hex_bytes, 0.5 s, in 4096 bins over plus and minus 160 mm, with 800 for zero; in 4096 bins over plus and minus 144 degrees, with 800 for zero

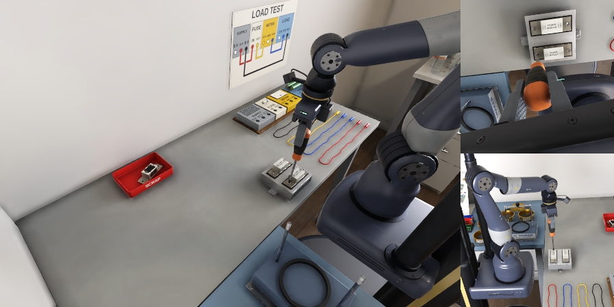R 209 416 554, -3 100 2, 56 0 83, 29. Base. Camera 637, 3 65 76, 100 -5 0

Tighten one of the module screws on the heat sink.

7F48098027E47FBB6EFF0800800800
